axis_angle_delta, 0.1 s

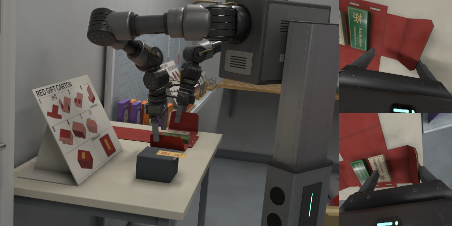R 516 -7 60, 0 20 -98, 61 -77 -16, 95. L 361 223 61, 1 -18 -98, -61 78 -15, 106. Base. Camera -1063 1398 506, 75 -64 -20, -64 -77 7

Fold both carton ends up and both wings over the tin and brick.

right position: -0.7 1.0 -2.2; rotation: 0.00 0.99 0.16 3.1; gripper: 9.5
left position: 0.7 -0.9 -2.3; rotation: 0.07 -1.00 0.00 2.1; gripper: 10.6
base: 0.0 0.0 0.0
